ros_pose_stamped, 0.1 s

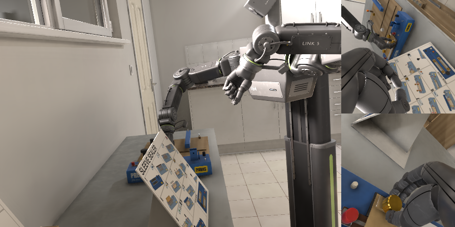R 487 -207 85, 0 -1 -100, 60 80 0, 17, tips 11 25 104, 20 55 105, 5 55 104, -8 35 48, -18 34 43. L 471 269 368, 57 -2 -82, 34 92 21, 0, tips 15 -31 91, 16 -48 92, 6 -37 62, -8 -34 56, -18 -33 50. Base. Camera 1009 1031 535, -40 -90 -18, -90 42 -13
right_pose: {position: {x: 0.4872, y: -0.2066, z: 0.0853}, orientation: {x: 0.316, y: 0.949, z: -0.002, w: 0.003}}
right_gripper: {position: 0.0170}
right_thumb: {thumb_x: 0.0107, thumb_y: 0.0254, thumb_z: 0.1041}
right_index: {index_x: 0.0199, index_y: 0.0552, index_z: 0.1054}
right_middle: {middle_x: 0.0055, middle_y: 0.0548, middle_z: 0.1043}
right_ring: {ring_x: -0.0081, ring_y: 0.0347, ring_z: 0.0481}
right_little: {little_x: -0.0180, little_y: 0.0341, little_z: 0.0432}
left_pose: {position: {x: 0.4708, y: 0.2687, z: 0.3676}, orientation: {x: 0.197, y: 0.934, z: 0.050, w: 0.295}}
left_gripper: {position: 0.0000}
left_thumb: {thumb_x: 0.0148, thumb_y: -0.0310, thumb_z: 0.0907}
left_index: {index_x: 0.0160, index_y: -0.0476, index_z: 0.0920}
left_middle: {middle_x: 0.0056, middle_y: -0.0368, middle_z: 0.0624}
left_ring: {ring_x: -0.0085, ring_y: -0.0340, ring_z: 0.0555}
left_little: {little_x: -0.0183, little_y: -0.0332, little_z: 0.0502}
base: {forward: 0.0000, left: 0.0000, turn_left: 0.000}

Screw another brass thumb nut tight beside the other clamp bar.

right_pose: {position: {x: 0.4874, y: -0.2059, z: 0.0858}, orientation: {x: 0.362, y: 0.932, z: 0.000, w: 0.002}}
right_gripper: {position: 0.0021}
right_thumb: {thumb_x: 0.0138, thumb_y: 0.0370, thumb_z: 0.1009}
right_index: {index_x: 0.0189, index_y: 0.0498, index_z: 0.1040}
right_middle: {middle_x: 0.0045, middle_y: 0.0499, middle_z: 0.1023}
right_ring: {ring_x: -0.0081, ring_y: 0.0352, ring_z: 0.0476}
right_little: {little_x: -0.0180, little_y: 0.0351, little_z: 0.0423}
left_pose: {position: {x: 0.4709, y: 0.2688, z: 0.3676}, orientation: {x: 0.197, y: 0.933, z: 0.050, w: 0.296}}
left_thumb: {thumb_x: 0.0148, thumb_y: -0.0311, thumb_z: 0.0907}
left_index: {index_x: 0.0160, index_y: -0.0477, index_z: 0.0921}
left_middle: {middle_x: 0.0055, middle_y: -0.0368, middle_z: 0.0625}
left_ring: {ring_x: -0.0085, ring_y: -0.0340, ring_z: 0.0556}
left_little: {little_x: -0.0182, little_y: -0.0332, little_z: 0.0502}
base: {forward: 0.0001, left: 0.0001, turn_left: 0.000}
